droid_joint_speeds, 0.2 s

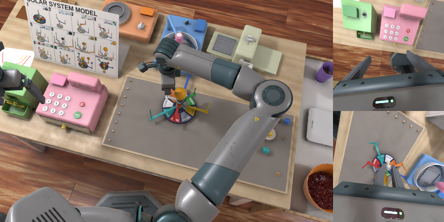R joints 103 46 -103 108 -82 84 -30, 582 -248 166, 0 0 -100, 100 1 0, 20. L joints 107 50 -83 119 -70 102 -109, 493 247 304, 0 0 -100, 0 -100 0, 128. Torso joints 634. Base. Camera 83 -232 1177, 37 -1 -93, -4 -100 -1

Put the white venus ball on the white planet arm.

[-0.04, 0.00, -0.01, 0.00, -0.04, -0.03, 0.01, 1.00, 0.00, 0.00, 0.00, 0.00, 0.00, 0.00, 0.00, 0.00, 0.000, 0.000, 0.000, 0.00]
